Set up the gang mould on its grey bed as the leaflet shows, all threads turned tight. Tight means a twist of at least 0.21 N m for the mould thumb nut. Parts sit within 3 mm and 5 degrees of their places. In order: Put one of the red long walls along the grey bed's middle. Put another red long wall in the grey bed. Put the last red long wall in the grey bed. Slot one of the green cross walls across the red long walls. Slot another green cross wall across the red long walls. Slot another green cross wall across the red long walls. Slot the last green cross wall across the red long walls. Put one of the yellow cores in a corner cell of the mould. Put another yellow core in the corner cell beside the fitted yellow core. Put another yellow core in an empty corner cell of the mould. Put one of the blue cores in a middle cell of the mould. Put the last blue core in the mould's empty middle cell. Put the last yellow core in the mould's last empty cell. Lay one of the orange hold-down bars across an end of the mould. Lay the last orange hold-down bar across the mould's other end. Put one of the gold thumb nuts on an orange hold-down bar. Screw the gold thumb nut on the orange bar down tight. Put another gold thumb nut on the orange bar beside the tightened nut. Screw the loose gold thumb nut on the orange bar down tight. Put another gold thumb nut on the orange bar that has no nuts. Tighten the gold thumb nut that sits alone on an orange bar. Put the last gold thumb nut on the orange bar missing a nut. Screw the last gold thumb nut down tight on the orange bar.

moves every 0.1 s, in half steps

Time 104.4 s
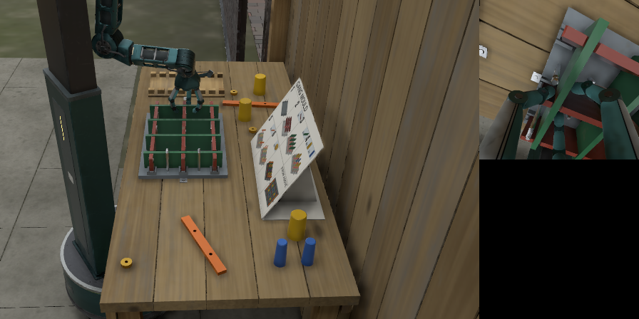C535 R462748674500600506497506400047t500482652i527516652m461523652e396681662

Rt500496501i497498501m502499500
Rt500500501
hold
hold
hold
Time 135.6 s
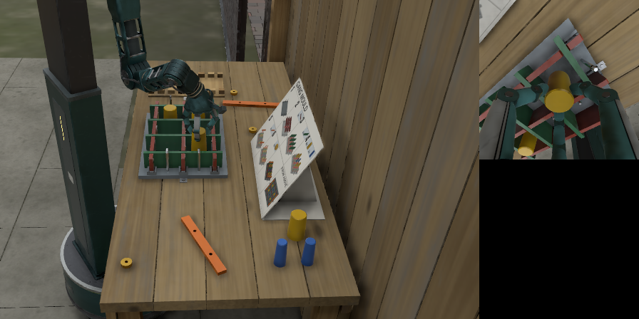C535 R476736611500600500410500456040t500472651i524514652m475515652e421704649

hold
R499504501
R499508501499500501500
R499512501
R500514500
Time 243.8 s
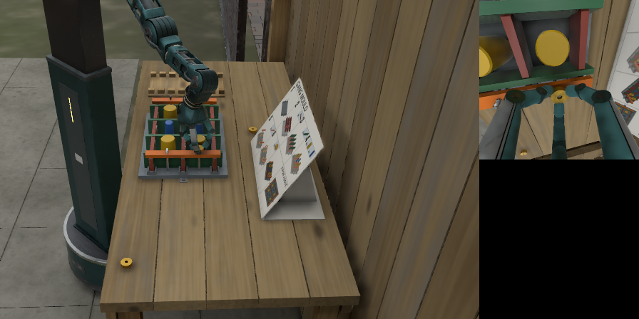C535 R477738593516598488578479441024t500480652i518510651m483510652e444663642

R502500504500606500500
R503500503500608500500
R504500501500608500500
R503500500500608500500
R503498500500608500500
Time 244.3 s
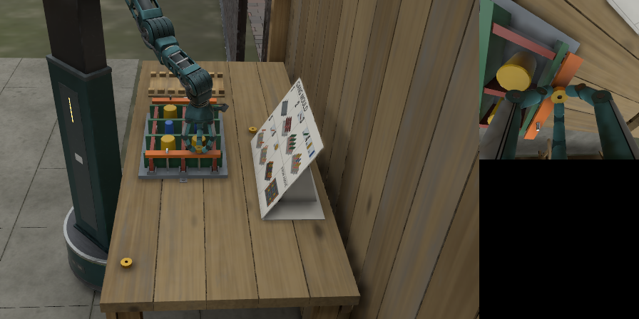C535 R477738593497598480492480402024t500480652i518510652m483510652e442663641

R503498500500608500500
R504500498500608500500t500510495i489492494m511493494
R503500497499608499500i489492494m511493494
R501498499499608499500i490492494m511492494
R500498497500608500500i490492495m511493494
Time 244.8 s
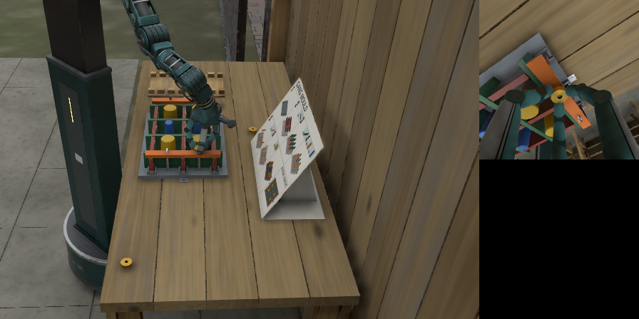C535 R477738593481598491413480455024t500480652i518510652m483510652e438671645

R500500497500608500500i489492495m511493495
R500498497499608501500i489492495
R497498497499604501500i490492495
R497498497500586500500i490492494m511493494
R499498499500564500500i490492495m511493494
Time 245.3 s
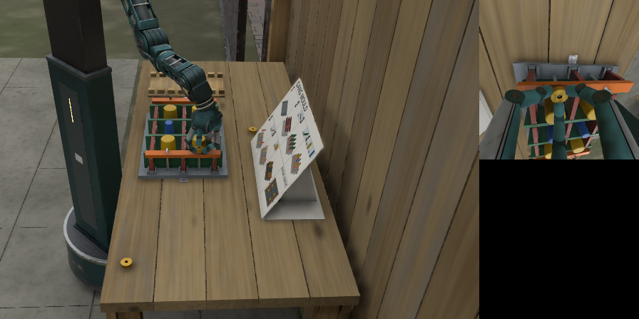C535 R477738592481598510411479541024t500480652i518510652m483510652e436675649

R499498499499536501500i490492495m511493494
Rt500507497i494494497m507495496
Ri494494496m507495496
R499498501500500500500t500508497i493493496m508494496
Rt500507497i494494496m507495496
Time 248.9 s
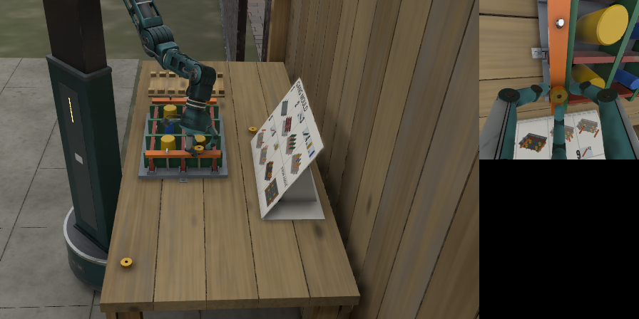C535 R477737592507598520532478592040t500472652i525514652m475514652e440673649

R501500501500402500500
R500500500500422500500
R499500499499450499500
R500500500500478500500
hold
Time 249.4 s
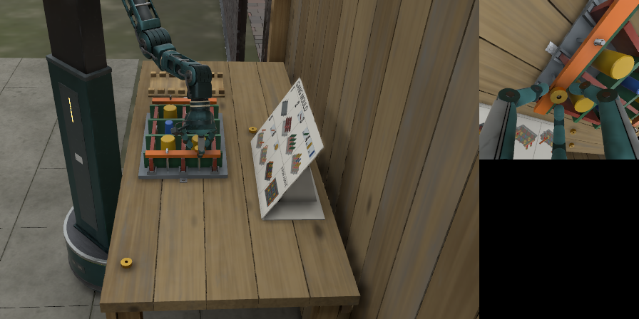C535 R477737592496598521483479596040t500472652i525514652m475514652e438676651

R500500500501500499500
hold
hold
R499500501500502500500t500506500i496498500m504498500
R499500501500506500500t500511500i491495500m509495500
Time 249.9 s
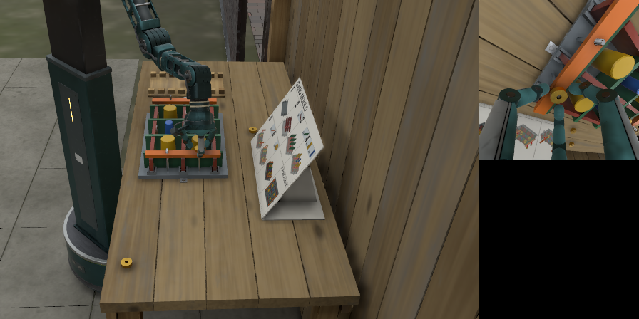C535 R477737592497598521484478596036t500474652i523513652m477513652e438676651

R499500501500512500500t500512500i491495500m510494500
R501500501500522500500t500502500i495497500m505497500
R500500503500540500500t500503498i499499499m502499498
R497500503501558501500t500507496i494496496m507496495
R497500503501580501500t500510495i491495494m509495494
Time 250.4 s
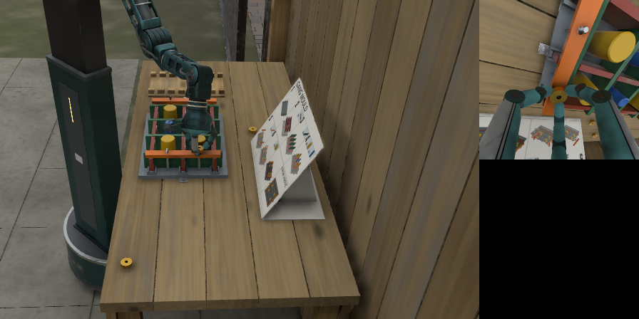C535 R477738592505598522520478595025t500479653i518510652m482511652e438675650

R497500503500598503500t500507496i494496496m507496496
R497500503499606501500t500507497
R497500503499608501500t500508497i493496497m508495496
R499500504500608500500t500509496i492495496m510494495
R500498503501608501500i491494496
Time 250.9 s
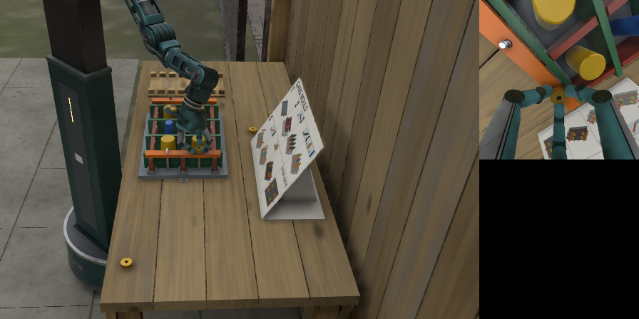C535 R477738593520598508591479535025t500479652i517510651m482510651e442670647

R500500503501608501500
R500498503501608501500
R500498503500608500500m510494495
R500498503500608500500
R500498503500608500500
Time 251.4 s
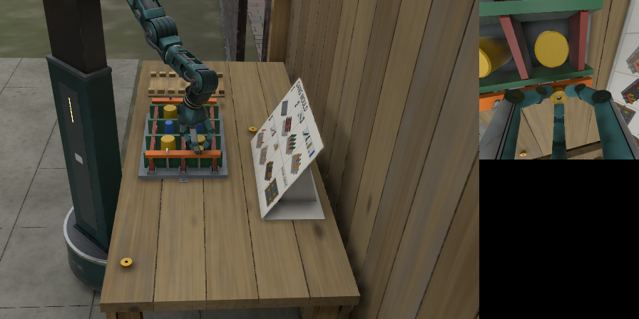C535 R477738593517598488578479441024t500480651i517510651m482510651e444663642

R501498501501606501500
R501498501501606501500
R501498501500608500500
R500498500500608500500
R500498500500608500500
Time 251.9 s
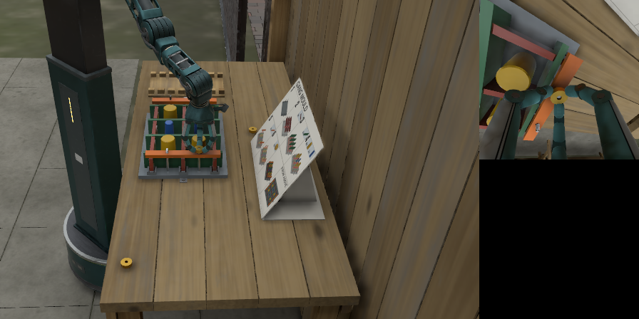C535 R477738593498598480492480402024t500480651i517510651m482510651e442663641

R500498500500608500500
R500498500500608500500
R500498500499608501500
R499498499499610501500
R499498499499610501500
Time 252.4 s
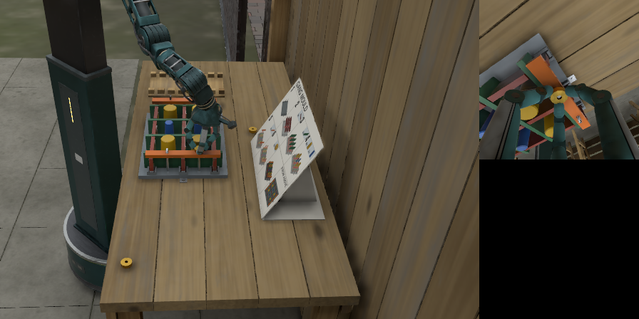C535 R477738592481598492413479455024t500480651i517510651m482510651e438670644

R499498499497608500500
R499498499497608500500
R497498500497606500500
R497498500499588501500
R499498501499566501500
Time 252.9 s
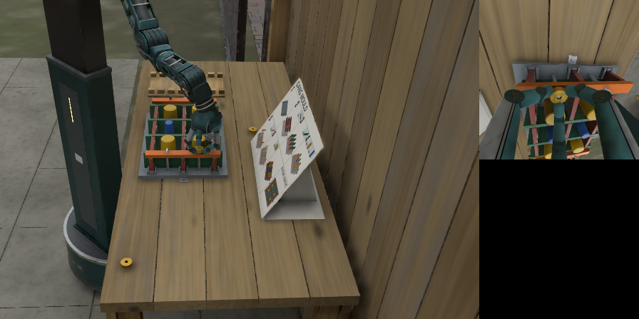C535 R477738592481598510411479541024t500479652i517510651m482510651e436675649

R499498501497536500500
R499498501497512500500
hold
hold
R500498503499492501500t500505499i495497498m505497498
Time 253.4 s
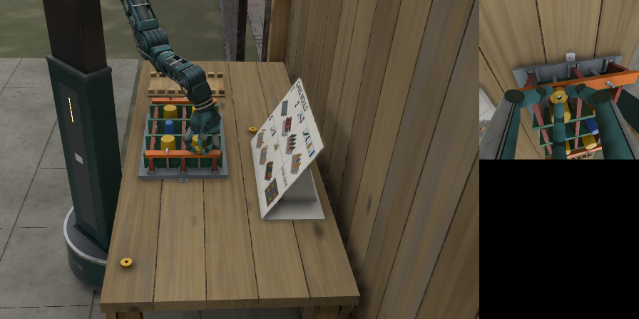C535 R477738592483598512416479550024t500479652i517510651m482510651e436676650

R500500503499482501500t500499500i499500500m501500500
R500500503500462500500i501500500m499500500
R499500504500440500500t500498500i501501500m498501500
R499500504499416501500t500499500i502501500m498501500
R499498501499400501500t500498500m497502500
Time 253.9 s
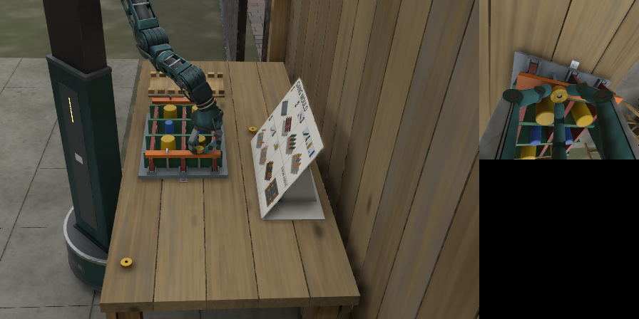C535 R477738593479598500402479499030t500477652i520512652m480511651e436675648

R500498500500394500500t500496499i503502499m497502500
R499498501501392499500t500497499
R499498501501392499500t500498500
R497498500500392497500t500499501i502501501m498501501
R497500500500392500500t500498501i502501501m498501501
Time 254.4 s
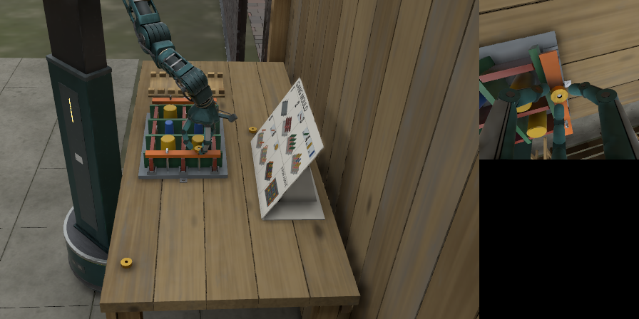C535 R477738593489598483449480417037t500473652i523513652m477513652e438669644

R497500500500392500500m498501501
R499498501501392499500
R499498501501392499500m499501500
R497498500500392500500
R497500500500392500500
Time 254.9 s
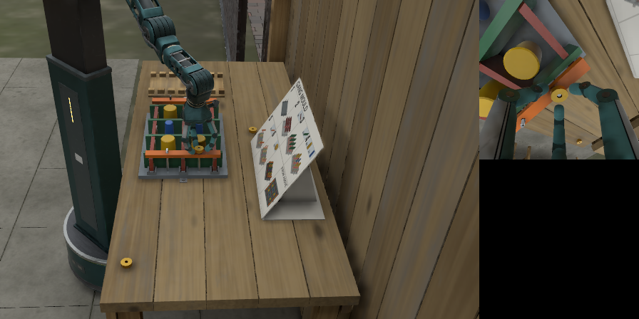C535 R476738593509598482544480412040t500471652i524514652m475514652e442662641

R500500500500390500500
R501500499500390500500
R499500499500392500500
R499500499500392500500
R500500500500392500500
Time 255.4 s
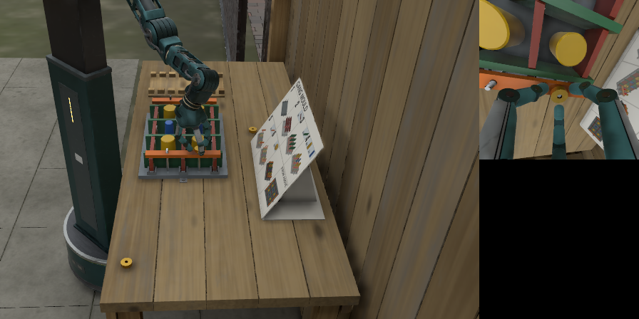C535 R477737592521598499597479491040t500472652i524514652m475514652e444664643

R501500499500392500500
R501500499499392499500
R501500499500392497500
R501500499500392500500
R501500499500392500500
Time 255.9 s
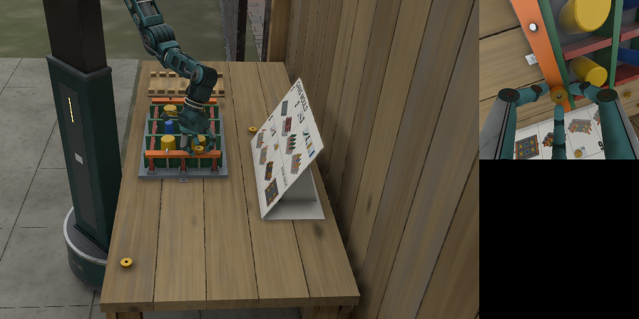C535 R477738592512598518558479578040t500472652i524514652m475514652e441672648

R503500500500392500500
R500500500499396499500
R500500500499412499500
R500500500500434500500
R500500500500464500500
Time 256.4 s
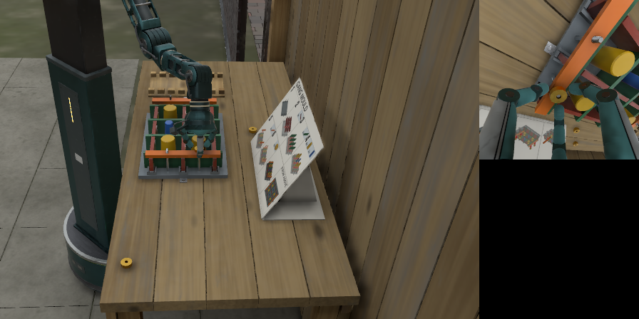C535 R477738592496598521485478596040t500472652i524514652m475514652e438676651

hold
hold
hold
Rt500505500i496498500m505497500
R500500500500506500500t500511500i491495500m509495500
R500500500500512500500t500512500i491495500m510494500
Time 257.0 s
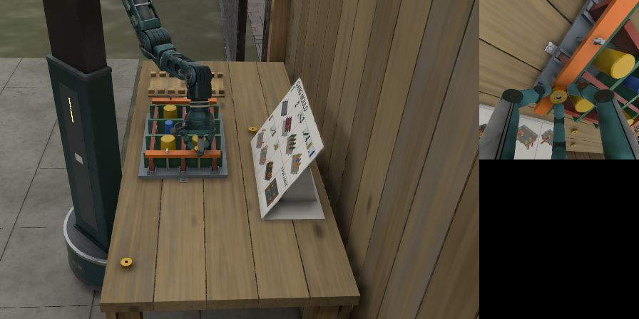C535 R477738592497598521486479597028t500478653i519511652m480511653e438676651

R500498500500522500500t500502499i498499499m503498499
R499500501500540500500t500504497i495497497m506497496
R499502501500558500500t500508495i490494494m511494493
R497500500500580500500
R496500502501598501500t500506498i494496498m507496497
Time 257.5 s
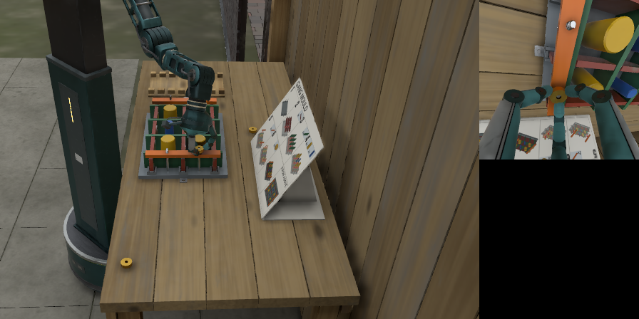C535 R477738592508598520538478590025t500479652i517510651m482510651e439675650

R496500502501606501500
R497500503500608503500t500507497i494496497m508495496
R497500503499608501500t500508497i492495496m510494496
R497500503500608500500t500509496i490494495m511493494
R497500503501608501500m511493494
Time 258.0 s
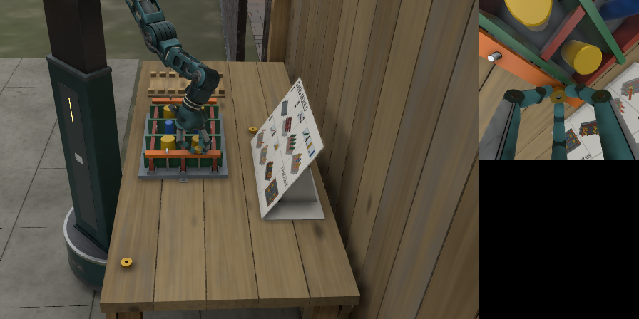C535 R477738593521598504596479516024t500479652i517510651m482510652e442668646

R497500503501608501500m511493494
R499500504500608500500t500509496m511493494
R499498504500608500500
R500498503501606501500
R500500503501606501500
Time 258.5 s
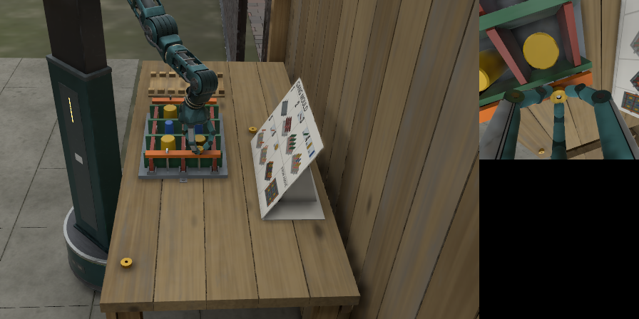C535 R477738593513598485565480427024t500479651i517510651m482510651e444661641

R500500503500608500500
R500498503500608500500
R501498501500608500500i490493495m511492495
R501500501499608499500i490493495m510492495
R501500501499610499500i490493495m510493495
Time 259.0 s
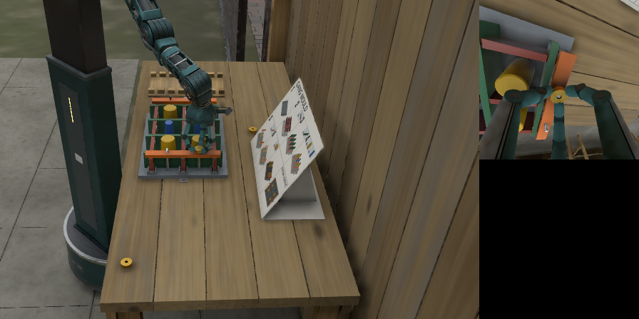C535 R477738593493598481473479406024t500479651i518510651m483510652e441664641

R501498501499610499500i490493495m510493495
R501498499499608499500i490493495m510493495
R501500499499608499500i490493494m510493494
R501500499499610499500i490493495m510493495
R501498499499610499500i490493495m510493495
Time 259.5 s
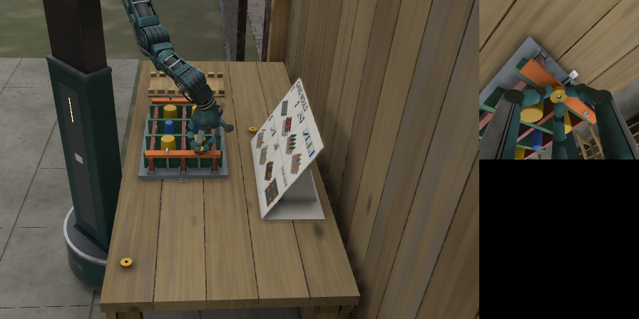C535 R477738593479598496406479473024t500479652i517510651m483510651e437671645

R500498497497608500500i491493495m509493495
R500498497497604500500i491493495m509493495
R500498497497588500500i491493495m509493495
R501498499497566500500i491492495m509492495
R501498499497538500500i491492495m509492495
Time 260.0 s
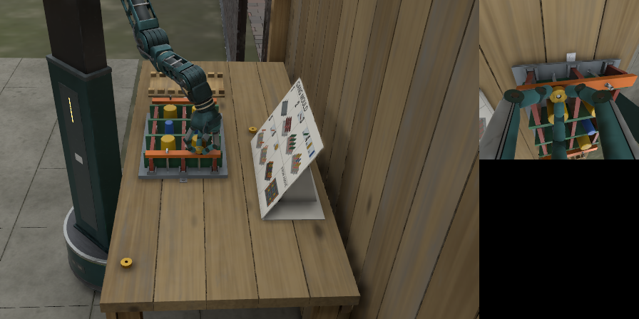C535 R477738592482598512415478548024t500479652i517510651m483510652e436675649

Ri491492495m509492495
Ri491492495m509492495
Ri491492495m509492495
Ri491492495m509492495
Ri491492495m509492495
R500498500499496499500t500505498i496496498m505496498
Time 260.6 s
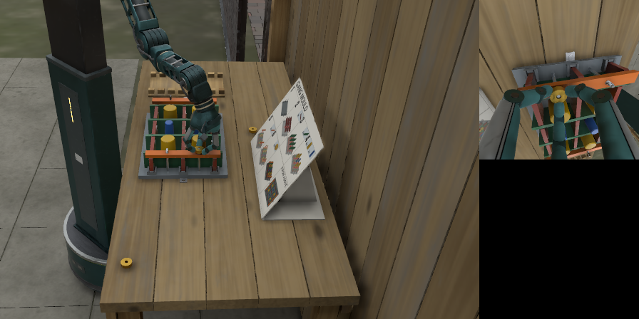C535 R477738592482598512416478550024t500479652i517510651m483510652e436676649

R500498500500490500500t500499500i499500500m501500500
R501500501500474500500i501500500m499500500
R501500501500454500500t500498500i501501500m499501500
R500500503500430500500t500498500i502501500m498501500
R500498503500408500500t500497500m497502500
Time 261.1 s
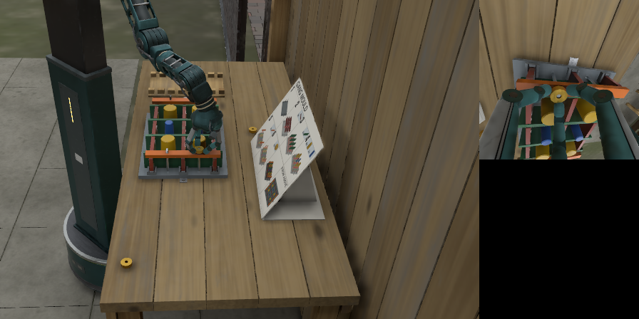C535 R477738593479598504404479518029t500476652i520511652m481511652e436675648

R500498503501396499500t500495500i504502500m495503500
R499500501501392499500t500496500i504502500m495503500
R497498500501392499500
R496498502500392500500i502501500
R497500503499392499500i502501501
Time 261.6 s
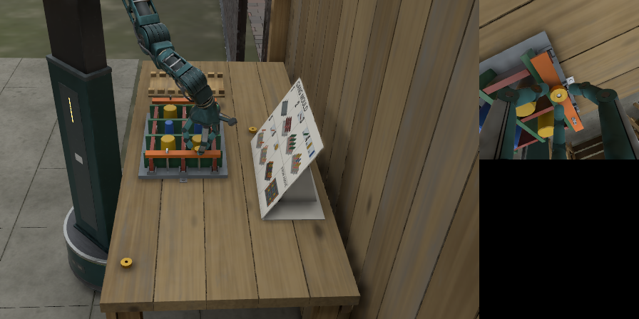C535 R477738593485598485433479429039t500472652i524514652m476514652e438669644

R499500501501392499500
R497500500501392499500
R499498499500392500500
R499500501500392500500
R499498501500392500500
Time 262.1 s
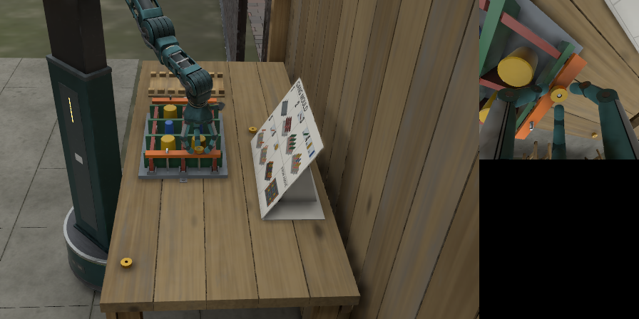C535 R477738593505598480525480405041t500471652i525514653m476514652e442662641

R499498499500392500500
R499500499500390500500
R499500499501390499500
R500500500500392500500
R501500499500392500500
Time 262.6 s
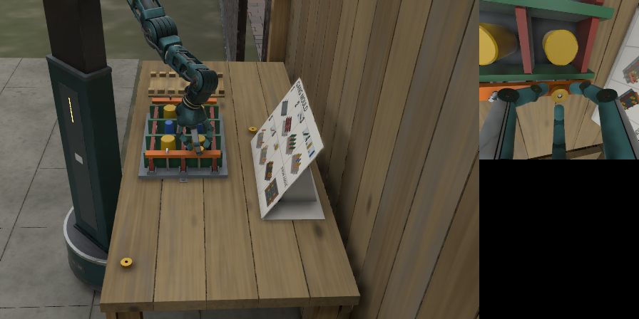C535 R476738592520598495594479472041t500471652i525514653m475514652e444664643

R501500499500392500500
R500500497499392499500
R501500499499392499500
R501500499500392500500
R503500500500392500500
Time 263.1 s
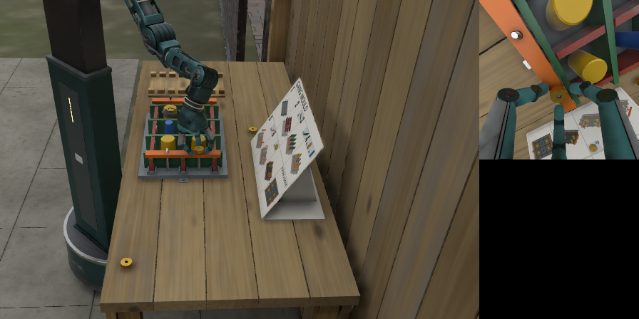C535 R477738592516598515573479565041t500471652i525514653m475514652e441671648

R501500501500392500500
R501500501499392499500
R500500500500402497500
R500500500500422500500
R500500500500450500500
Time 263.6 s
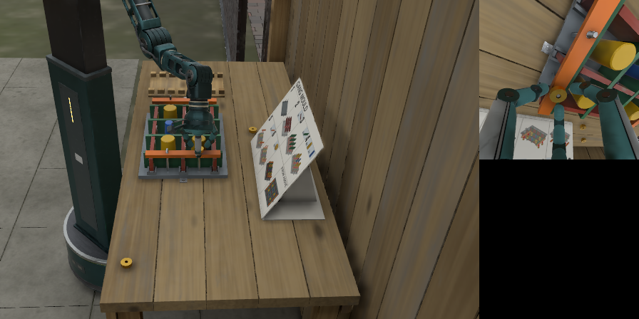C535 R477738592498598522493478597041t500471652i525514653m475514652e438676651

R500500500500478500500
hold
hold
R500500500500502500500t500501501i497498500m502499501
R500500500500506500500t500507501i492496500m507496501
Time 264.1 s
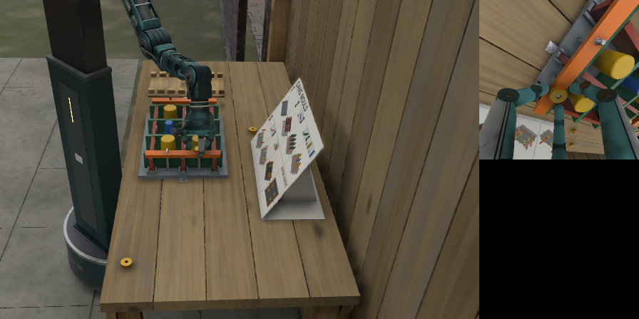C535 R477738592496598521484478596040t500472652i525514653m476514652e438676651

R500498500500512500500t500511500i489494500m510494500
R499500501500522500500t500505499i498499499m503499499
R497500500500540500500t500505498i494496497m507496497
R497500500500558500500t500508496i490494494m511494494
R497500503500580500500t500508497i490494496
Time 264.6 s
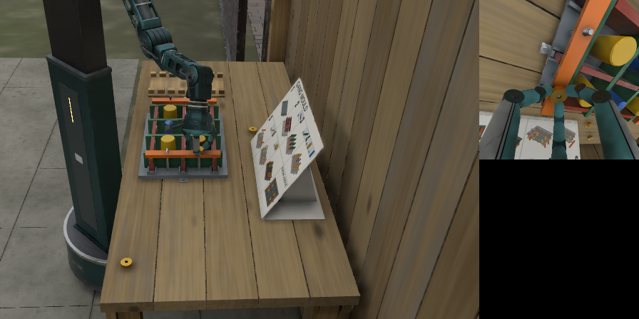C535 R477738592503598521513478597025t500478652i517510652m482510652e439675650

R497500503500598500500i492495496m509495496
R497502503501606501500t500508497i492495496
R497502503501608501500t500509496i490494495m510494495
R499502504500608503500t500510496i489493495m512493494
R499502504500608503500m513492494
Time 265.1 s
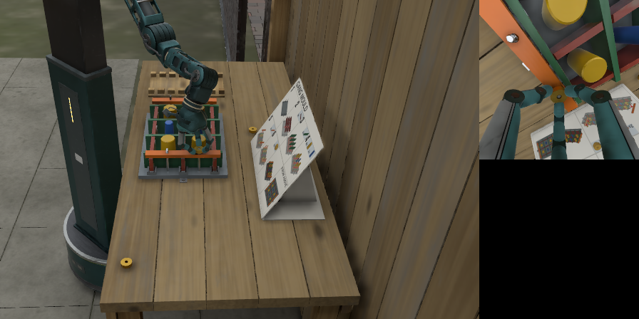C535 R477738592519598510587479544024t500479652i517510652m482510652e442670647

R499500504501608501500t500510496i488493494
R499500504500608500500m512492494
R500500503500608500500
R500500503501608501500
R500500503501608501500
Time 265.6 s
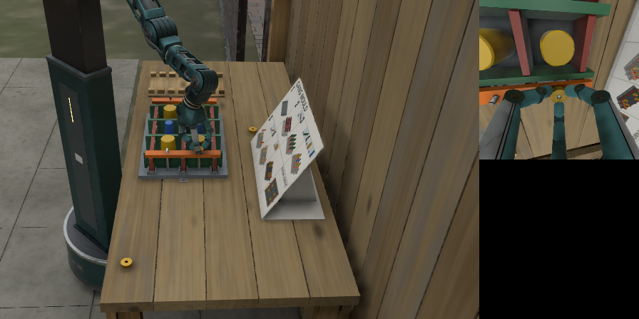C535 R477738593518598490583479449024t500479652i517510652m482510652e444662642

R501500501501606501500
R501500501500606500500
R501500501500608500500
R501500501500608500500
R503500500501608501500
